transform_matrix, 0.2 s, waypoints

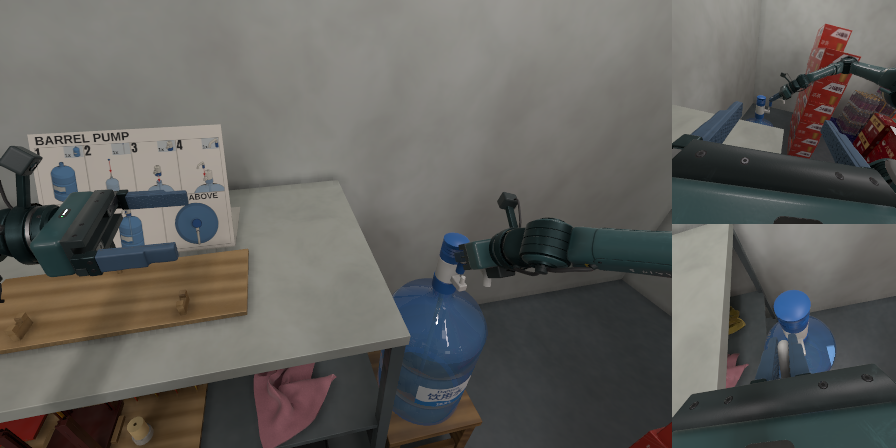R 591 -322 919, 71 10 -70, 14 -99 0, 13. L 465 165 1122, 17 -98 -7, -99 -17 -1, 110. Base. Camera 117 -9 1348, 82 -8 -57, -10 -100 0
right matrix: 0.691 0.145 0.709 0.591 0.101 -0.989 0.104 -0.322 0.716 0.000 -0.698 0.919; gripper: 0.013
left matrix: -0.002 -0.985 0.172 0.465 -0.071 -0.171 -0.983 0.165 0.997 -0.015 -0.070 1.122; gripper: 0.110
base: 0.000 0.000 0.000

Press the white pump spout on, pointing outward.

right matrix: 0.692 0.143 0.708 0.590 0.100 -0.990 0.102 -0.326 0.715 0.000 -0.699 0.917; gripper: 0.000
left matrix: -0.003 -0.985 0.172 0.465 -0.071 -0.172 -0.983 0.165 0.997 -0.015 -0.070 1.121
